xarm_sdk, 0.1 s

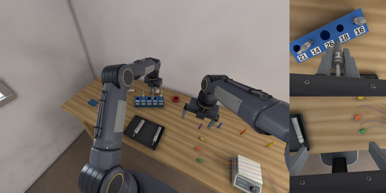R 445 -28 1058, 0 0 -100, 0 -100 0, 110. L 641 278 969, 12 0 -99, -5 -100 0, 17. Camera 46 38 1548, 63 33 -71, 46 -89 0
right.set_servo_cartesian([444.9, -28.1, 1058.0, 179.9, 0.1, 0.0])
right.set_gripper_position(850)
left.set_servo_cartesian([640.8, 278.1, 968.9, -179.9, -6.8, -2.9])
left.set_gripper_position(133)

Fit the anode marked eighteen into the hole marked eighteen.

right.set_servo_cartesian([444.7, -28.0, 1058.1, 179.9, 0.0, 0.0])
left.set_servo_cartesian([667.2, 272.2, 962.5, -180.0, -7.0, -2.9])
left.set_gripper_position(1)
